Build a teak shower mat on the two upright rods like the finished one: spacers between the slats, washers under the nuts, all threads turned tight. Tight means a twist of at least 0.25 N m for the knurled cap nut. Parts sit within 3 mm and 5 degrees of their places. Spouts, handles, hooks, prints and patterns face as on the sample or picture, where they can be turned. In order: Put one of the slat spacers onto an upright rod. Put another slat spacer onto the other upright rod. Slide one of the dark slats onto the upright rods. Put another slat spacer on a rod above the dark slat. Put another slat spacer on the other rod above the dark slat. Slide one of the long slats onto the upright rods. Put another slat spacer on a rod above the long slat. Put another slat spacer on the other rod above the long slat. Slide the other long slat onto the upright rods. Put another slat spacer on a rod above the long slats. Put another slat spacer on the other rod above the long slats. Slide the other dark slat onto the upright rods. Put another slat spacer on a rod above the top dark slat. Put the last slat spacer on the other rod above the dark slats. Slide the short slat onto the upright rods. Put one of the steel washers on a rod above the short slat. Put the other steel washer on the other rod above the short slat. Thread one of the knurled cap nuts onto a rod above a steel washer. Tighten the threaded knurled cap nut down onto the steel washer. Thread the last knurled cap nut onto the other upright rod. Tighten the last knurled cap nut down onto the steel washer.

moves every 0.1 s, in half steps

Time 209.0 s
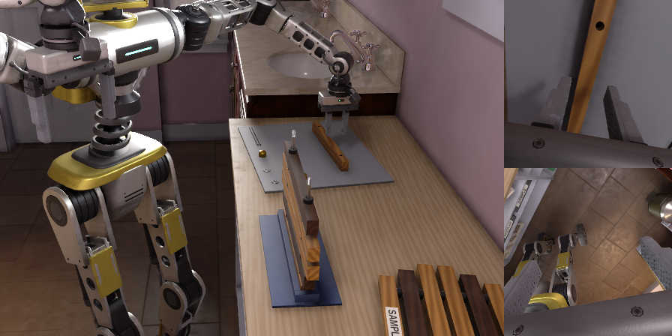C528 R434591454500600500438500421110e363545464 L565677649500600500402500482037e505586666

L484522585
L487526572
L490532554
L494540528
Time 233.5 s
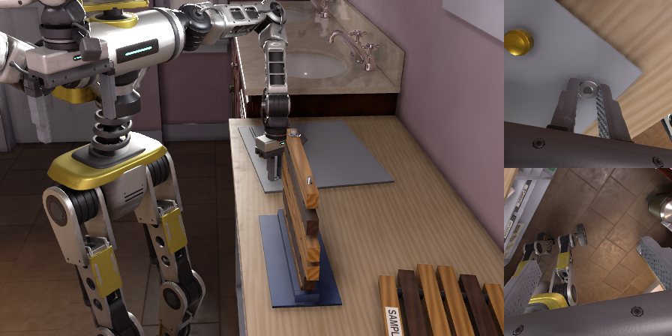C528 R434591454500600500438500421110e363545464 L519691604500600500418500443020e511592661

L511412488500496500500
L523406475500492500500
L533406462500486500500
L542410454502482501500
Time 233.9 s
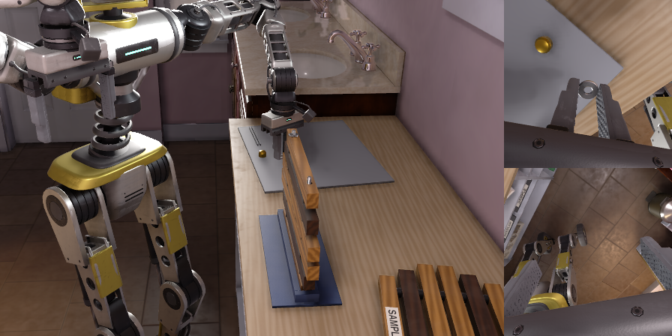C528 R434591454500600500438500421110e363545464 L523671599501600500422500438020e508587664

L545412449502482501500
L544414443500482500500
Re501500498 L539418440500480500500e542508459
L536420434500480500500e550504445
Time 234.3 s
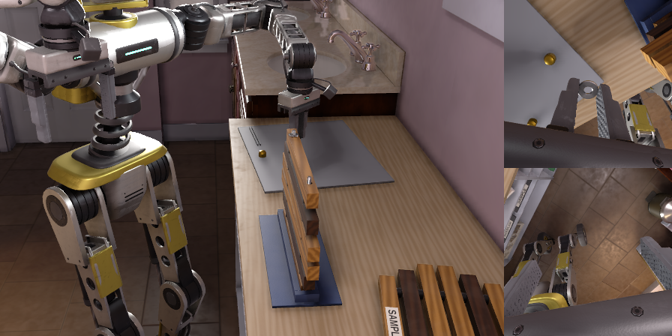C528 R434591454500600500438500421110e363545464 L532652587500600500431500427020e516589657

L533422428500480500500e553500437
L528430421500480500500
L524434416500480500500
L519440410500480500500
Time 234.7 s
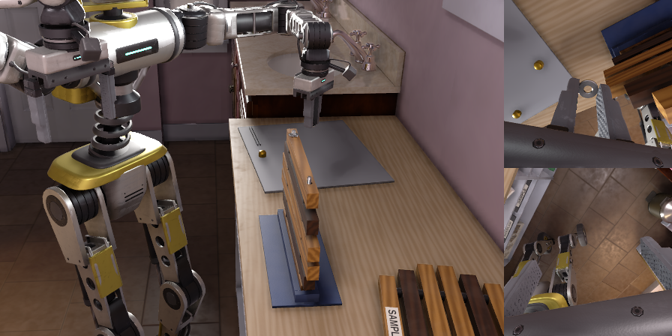C528 R434591454500600500438500421110e363545464 L539636571500600500443500418020e527589641

L513448405500480500500
L506456400498482499500
L501460397500482497500
L495468395500482497500
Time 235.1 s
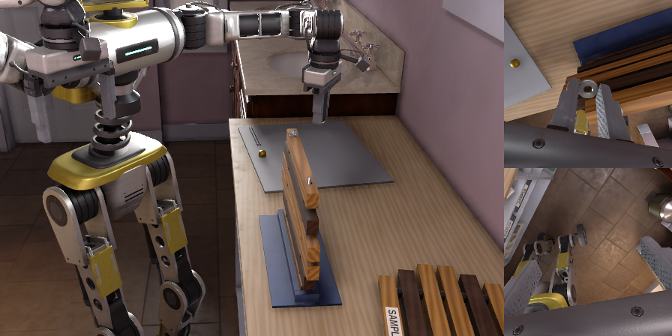C528 R434591454500600500438500421110e363545464 L540626549500600500455500410020e535587619

L491476394500482500500
L487482393500484500500
L482488393498484499500
L478494392498484499500
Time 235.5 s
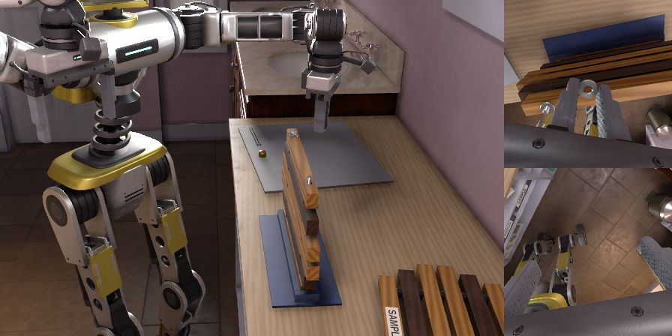C528 R434591454500600500438500421110e363545464 L538622526500600501467500405020e536584596

L477498393498486499500
L475500395498486499500
L475500399498488499500
L478500412498490499500
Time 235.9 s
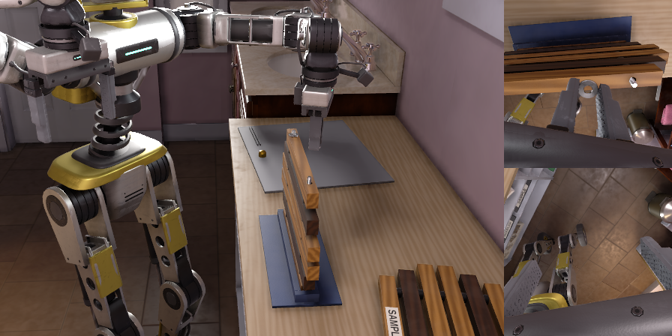C528 R434591454500600500438500421110e363545464 L532621503500600501478500403020e529582573

L485500427498490499500
L490502450
L493502470500496500500
L497500483
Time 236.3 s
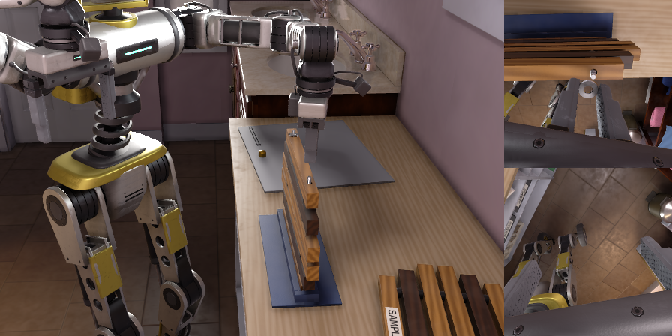C528 R434591454500600500438500421110e363545464 L529622491500600501483500401020e522580561

hold
L500500497498500499500
hold
hold
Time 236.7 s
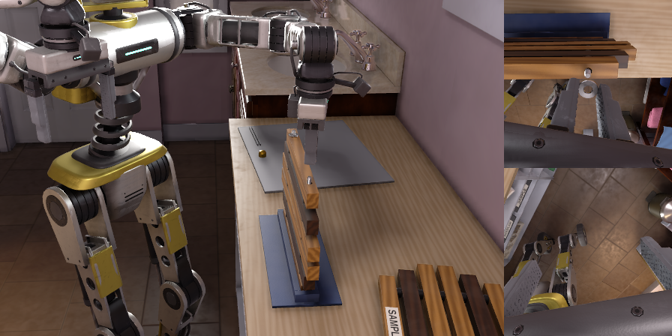C528 R434591454500600500438500421110e363545464 L529621490500600500483500401020e521580561

L500516500
L500532500
L500536500
L500528500
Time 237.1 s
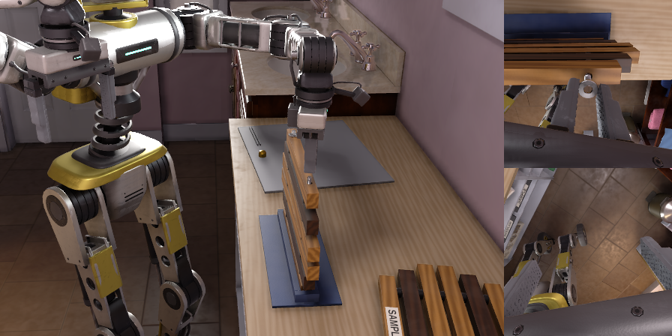C528 R434591454500600500438500421110e363545464 L529627490500600500483500401020e522583561

L499520502
L499516502
L500512500
L500512500
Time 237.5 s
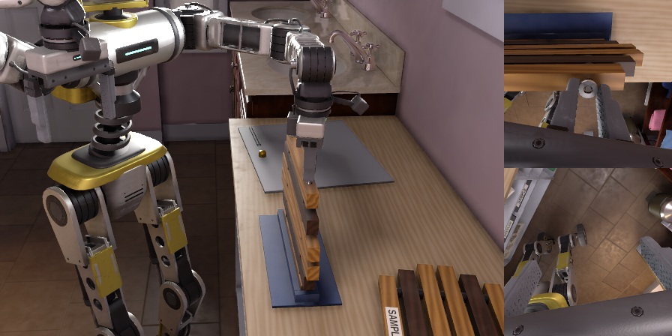C528 R434591454500600500438500421110e363545464 L529630490500600500483500401020e522585561

L500512500
L500512500
L500512500
L500512500
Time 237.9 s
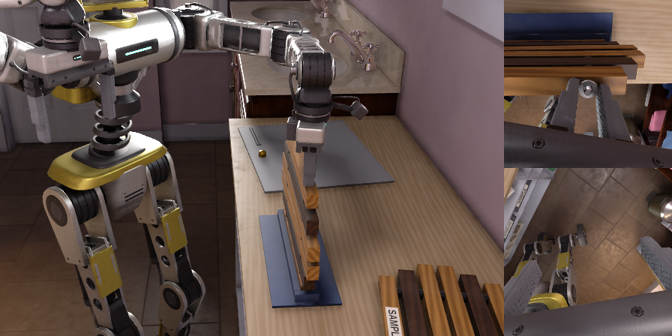C528 R434591454500600500438500421110e363545464 L529633490500600500483500401020e522586562

hold
hold
L500506500502500501513
hold
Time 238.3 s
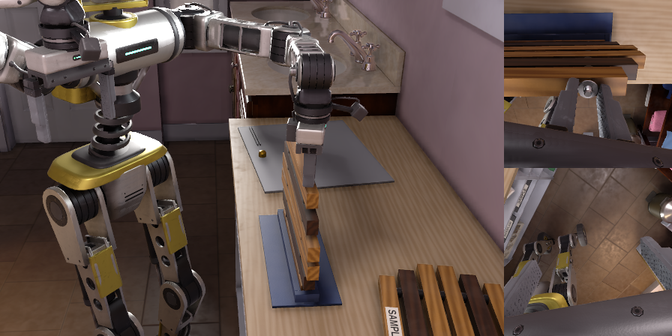C528 R434591454500600500438500421110e363545464 L529634490500600500483500401033e522586562

hold
hold
L500502500500500500500
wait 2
L500482500500500500504
L502460504
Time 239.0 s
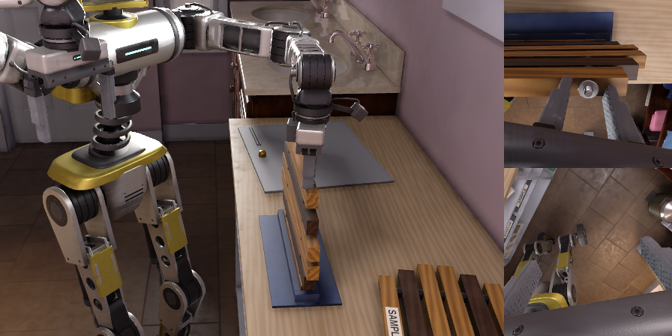C528 R434591454500600500438500421110e363545464 L529632490500600500483500401037e522586562

L505440521500496500500
L506438542500492500500
L510466574500486500500
L515500598500482500500
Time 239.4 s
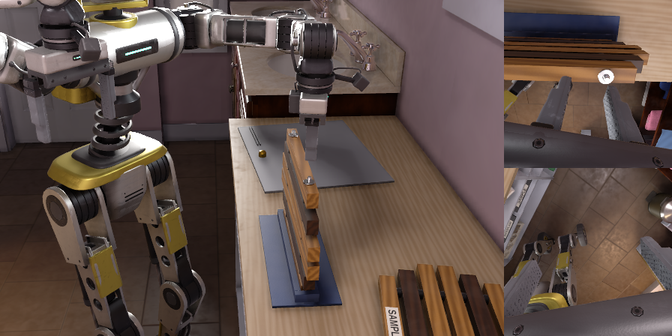C528 R434591454500600500438500421110e363545464 L530621499501600500489500401037e528581570

L515518611502480501500
L517518612502480501500
L515518611502480501500
L515518611502480501500e517508609
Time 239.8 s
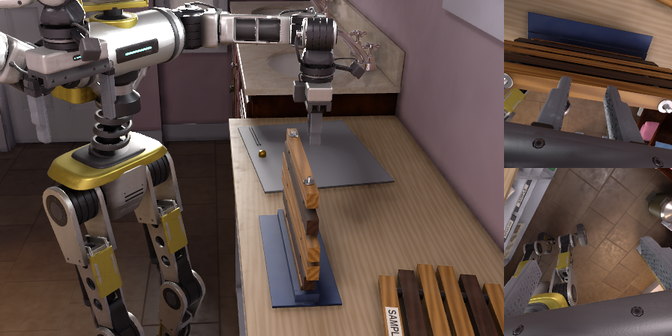C528 R434591454500600500438500421110e363545464 L534625523501600500504500400037e536585594

L514520612502480501500
L513520611500480503500
L509522609499480502500
L507524609500480500500
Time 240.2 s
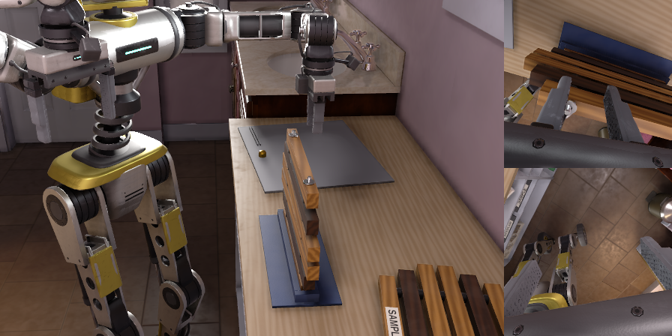C528 R434591454500600500438500421110e363545464 L537629547500600499519499402037e535588619

L504528610502480501500
L499530609502480501500
L496534606502480501500
L493536604502480501500
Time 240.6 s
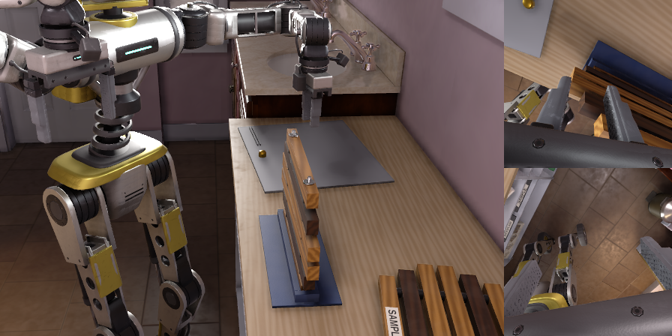C528 R434591454500600500438500421110e363545464 L537635568500600499532499405037e527589642

L489540603500480500500
L484542603500480500500
L480546602502480501500
L478548598503480500500
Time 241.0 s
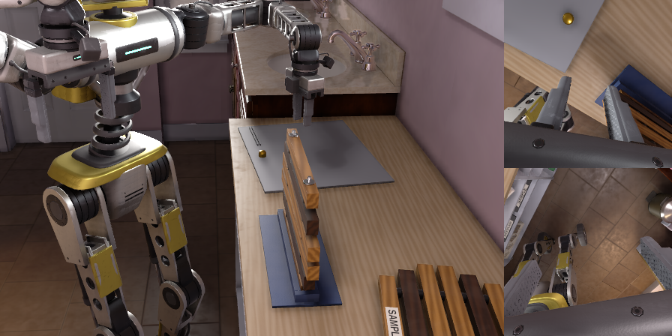C528 R434591454500600500438500421110e363545464 L533645593500600500548500412037e511586662

L474550595500480500500e414482563
L470552595500480500500e411478554
L465554591500480500500e414476543
L462558589500480500500e419470532
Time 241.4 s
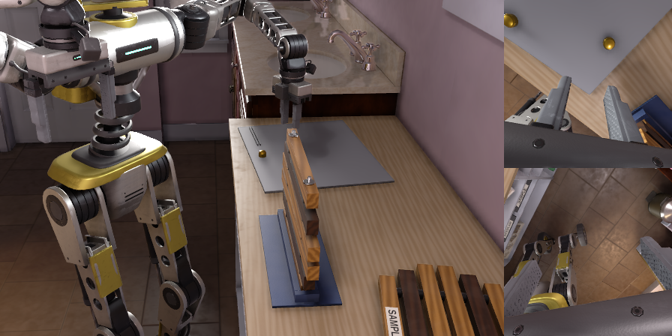C528 R434591454500600500438500421110e363545464 L527657614500600500561500421037e492581673

L460560585500480500500
L458560584502480501500
L458560581502482501500
L458560578500482500500e458482506
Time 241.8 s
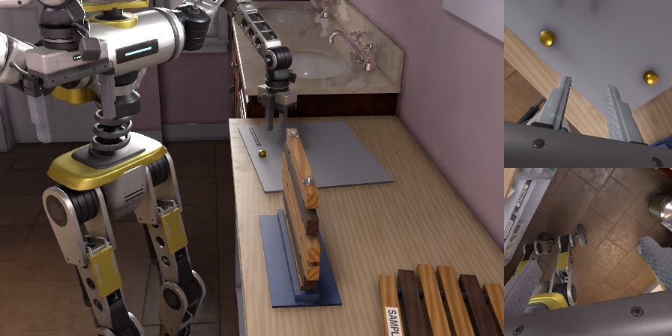C528 R434591454500600500438500421110e363545464 L518670632500600500572500430037e478575677

L462552569501484498500e462488507
L470542555501488498500e475496504
L479530539500492500500
L487518525500494500500
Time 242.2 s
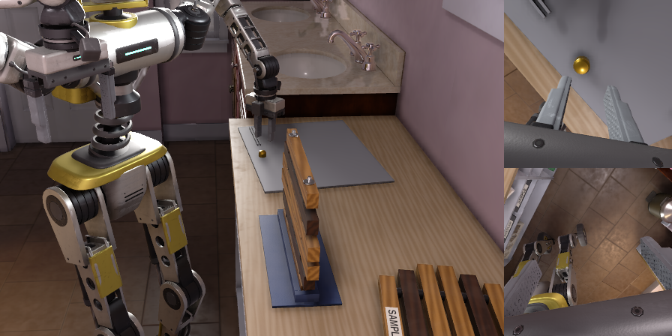C528 R434591454500600500438500421110e363545464 L511679644500600500578500437037e472573678

L493508512
L498504506502498501500
hold
L500500500
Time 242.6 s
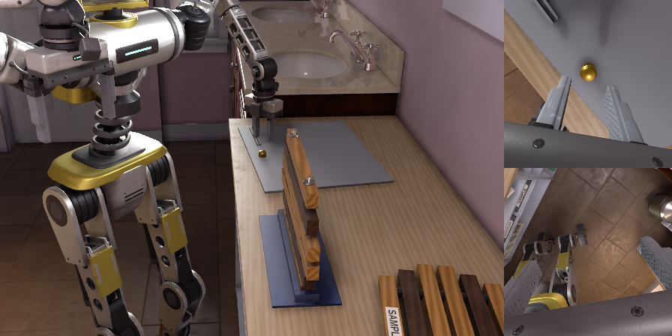C528 R434591454500600500438500421110e363545464 L510681646500600500579500439037e472573678

hold
hold
L500518500
L501538498
L501550498
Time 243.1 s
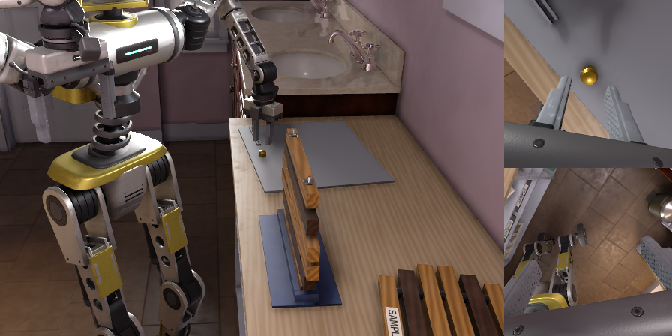C528 R434591454500600500438500421110e363545464 L510685646500600500579500439037e475575678

L500552500
L500542500
L500526500
L500514500
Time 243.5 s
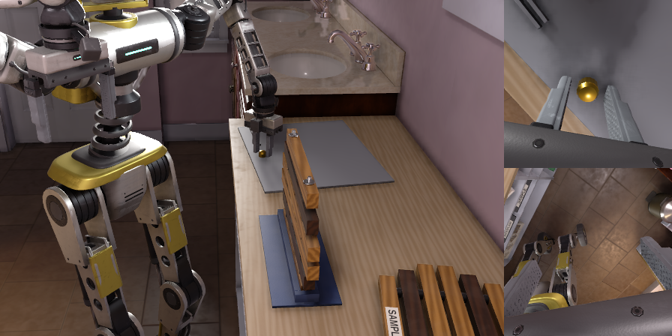C528 R434591454500600500438500421110e363545464 L510694646500600500579500439037e482580677

L500506500
hold
hold
L500500500500500500480
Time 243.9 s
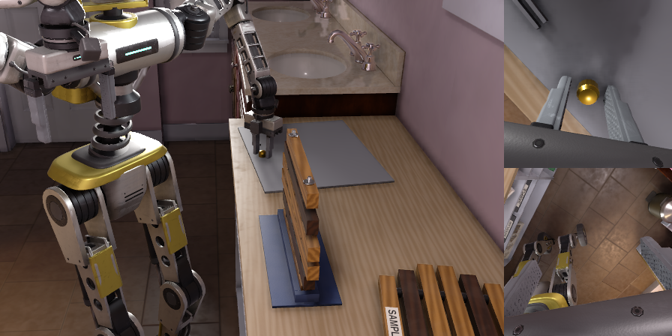C528 R434591454500600500438500421110e363545464 L510694646500600500579500439037e483580676

hold
hold
hold
hold
L500500500500500500493
L500500500500500500504
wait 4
L500480500
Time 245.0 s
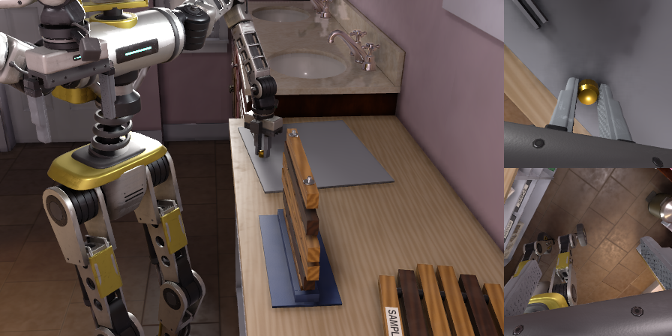C528 R434591454500600500438500421110e363545464 L510694646500600500579500439022e483580676

L501458498
L503432490e452474507
L509414477
L520416453
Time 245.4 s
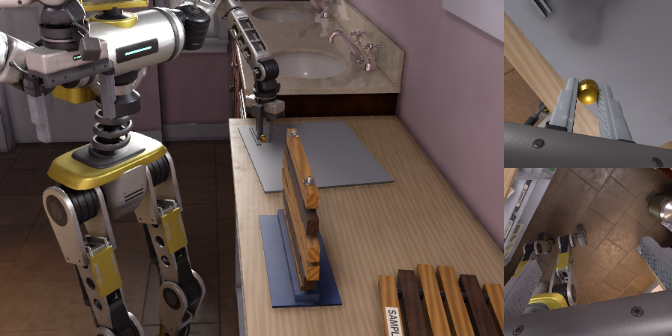C528 R434591454500600500438500421110e363545464 L512678642500600500579500439022e474575678

L528426431
L535434419500498500500
L537438416
L537438416
